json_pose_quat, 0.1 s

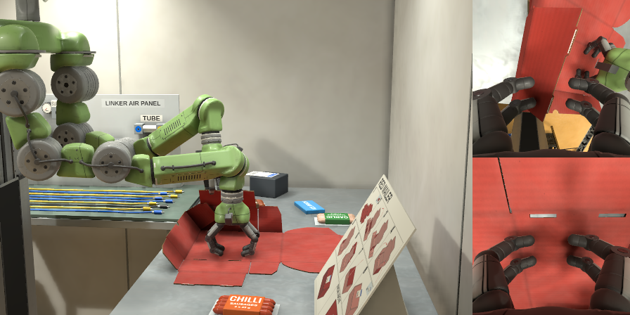R 582 -71 1, 1 0 -100, -100 2 -1, 46, tips 18 -31 131, 18 32 130, -18 32 131, -18 -32 131. L 525 76 131, 12 -24 -96, 24 -94 26, 47, tips 18 31 130, 18 -31 130, -18 -32 131, -18 31 131. Base. Camera 702 -1568 531, -7 98 -17, 100 7 -1
{"right": {"position": [0.582, -0.071, 0.001], "rotation": [0.004, -0.700, 0.714, -0.002], "gripper": 0.046, "thumb": [0.018, -0.031, 0.131], "index": [0.018, 0.032, 0.130], "middle": [-0.018, 0.032, 0.131], "ring": [-0.018, -0.032, 0.131]}, "left": {"position": [0.525, 0.076, 0.131], "rotation": [0.128, 0.983, 0.125, 0.043], "gripper": 0.047, "thumb": [0.018, 0.031, 0.130], "index": [0.018, -0.031, 0.130], "middle": [-0.018, -0.032, 0.131], "ring": [-0.018, 0.031, 0.131]}, "base": [0.000, 0.000, 0.000]}

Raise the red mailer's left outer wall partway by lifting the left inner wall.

{"right": {"position": [0.579, -0.073, -0.021], "rotation": [0.000, -0.702, 0.712, -0.001], "thumb": [0.018, -0.032, 0.133], "index": [0.018, 0.030, 0.133], "middle": [-0.018, 0.041, 0.136], "ring": [-0.018, -0.034, 0.132]}, "left": {"position": [0.518, 0.073, 0.128], "rotation": [0.125, 0.971, 0.200, 0.039], "middle": [-0.018, -0.032, 0.130]}}
